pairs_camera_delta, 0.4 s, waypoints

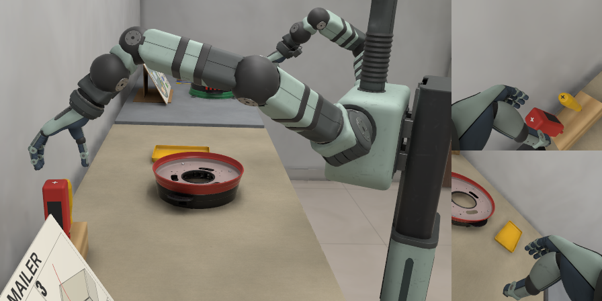R 135 -220 1659, -5 94 33, -99 -10 13, 70, tips 12 -2 104, 17 81 106, 3 81 105, -11 81 102. L -316 21 959, -4 94 34, 99 0 14, 70, tips 12 2 105, 18 -81 105, 3 -80 105, -11 -81 103. Base. Camera 611, 5 -94 -33

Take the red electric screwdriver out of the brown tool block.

R: position x=+0 y=+0 z=+1 rotation rx=-0.1 ry=+0.0 rz=+0.0 thumb thumb_x=+0 thumb_y=+0 thumb_z=+0 index index_x=+0 index_y=+1 index_z=+0 middle middle_x=+0 middle_y=+0 middle_z=+0 ring ring_x=+0 ring_y=+0 ring_z=+0 | L: position x=-2 y=+3 z=-10 rotation rx=-0.2 ry=-0.1 rz=+0.1 grip=+1 thumb thumb_x=+0 thumb_y=+0 thumb_z=+0 index index_x=+0 index_y=+0 index_z=+0 middle middle_x=+0 middle_y=+1 middle_z=+0 ring ring_x=+0 ring_y=+1 ring_z=+0 | base forward=+0 left=+0 turn_left=+0.0
